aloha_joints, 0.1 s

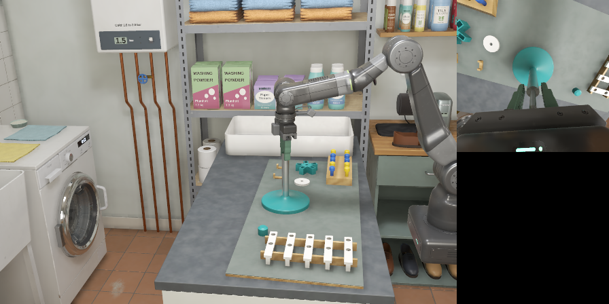R joints -4 34 67 0 78 166, 607 -32 194, 0 0 -100, -31 95 0, 34. Torso joints 454. Base. Camera 544 1570 819, 15 -92 -36, -99 -14 -4
[-0.061, 0.595, 1.177, -0.003, 1.367, 2.890, 0.31, 0.454, 0.000, 0.000, 0.000]

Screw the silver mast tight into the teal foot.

[-0.062, 0.596, 1.175, -0.002, 1.369, 2.541, 0.31, 0.454, 0.000, 0.000, 0.000]
